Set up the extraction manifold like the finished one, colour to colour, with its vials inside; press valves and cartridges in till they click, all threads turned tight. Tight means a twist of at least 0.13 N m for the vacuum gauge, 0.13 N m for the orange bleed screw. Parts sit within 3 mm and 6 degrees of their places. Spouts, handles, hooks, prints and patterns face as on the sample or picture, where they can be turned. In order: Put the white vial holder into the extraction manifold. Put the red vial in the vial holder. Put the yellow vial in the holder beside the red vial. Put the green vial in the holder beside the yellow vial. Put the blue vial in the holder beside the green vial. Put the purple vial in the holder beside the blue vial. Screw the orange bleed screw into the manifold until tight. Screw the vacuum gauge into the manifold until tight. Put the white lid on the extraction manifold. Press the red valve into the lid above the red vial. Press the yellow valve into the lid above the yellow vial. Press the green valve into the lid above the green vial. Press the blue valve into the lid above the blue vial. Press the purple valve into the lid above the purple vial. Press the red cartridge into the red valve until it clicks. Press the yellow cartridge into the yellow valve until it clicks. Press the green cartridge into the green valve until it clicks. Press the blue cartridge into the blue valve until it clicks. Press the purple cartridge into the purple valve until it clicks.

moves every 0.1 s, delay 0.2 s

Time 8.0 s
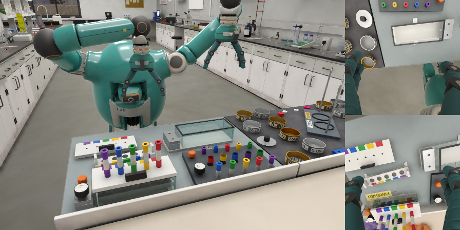C525 R471575458500600499599501515126t500425646i512574647m488574647e399530444 L550553477500600500401500484126t500575645i512426647m488426647e565513547

hold
Lt500502499i500498499m500498499
Lt500510494i500490495m500490495
Lt500519488i500480489m500480489
Lt500522483i500476484m500476484
Lt500517486i500481487m500481487
Lt500510491
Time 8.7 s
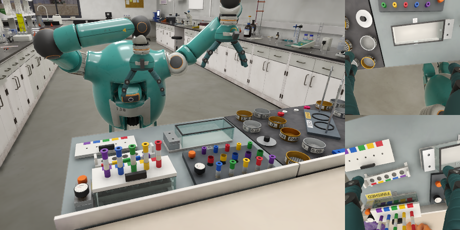C525 R471575458500600499599500515126t500425646i512574647m488574647e399530444 L550553477500600500401500484126t500589637i512412640m488412640e565513547

Li500496496m500496496
hold
Lt500499500i500501500m500501500
R496500497 Lt500491508i500510506m500510506
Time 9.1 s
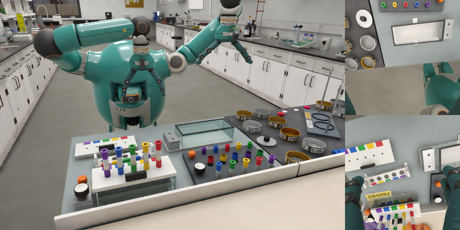C525 R471575458500600499599500515126t500425646i512574647m488574647e399530444 L550553477500600500401500484126t500602626i512398629m488398629e565513547

R489500492 Lt500488510i500513508m500513508
R477500484 Lt500488510i500513508m500513508
R465500476 Lt500495503i500503502m500503502
R457500470 Lt500479510i500516507m500516507
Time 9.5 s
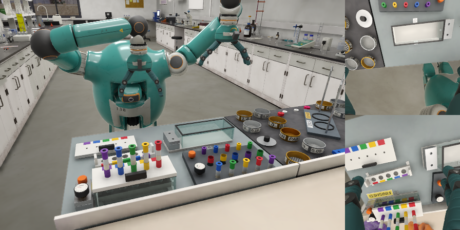C525 R468575455500600499599500515126t500425646i512574647m488574647e397530443 L550553477500600500401500484126t500593634i512409636m488409636e565513547

R454500468e452507500 Lt500496503i500503502m500503502
R453500468e452505504 Lt500481508i500516507m500516507
R454500468 Lt500506497i500496499m500496499
R455500468 Lt500489505i500508504m500508504
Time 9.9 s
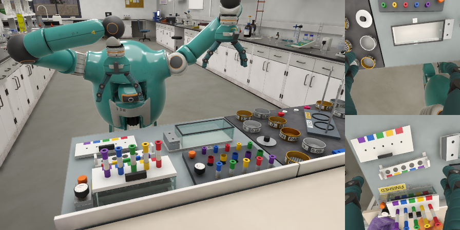C525 R449575443500600500599500515126t500425646i512574647m488574647e379533442 L550553477500600500401500484126t500580641i512418641m488418641e565513547

R454500468 Lt500510496i500493497m500493497
R454500468
R455500468499500500500e467504513
R455500468e471503513
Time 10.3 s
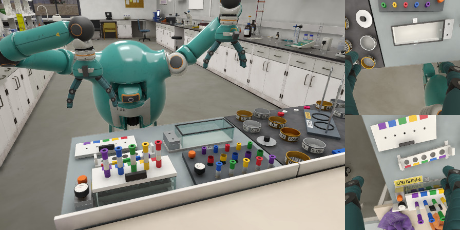C525 R429575429500600500599500515126t500425646i512574647m488574647e360537445 L550553477500600500401500484126t500579643i512420642m488420642e565513547

R454500468e475505512
R454500467e479504511
R455500468e483503510
R455499468e486501509
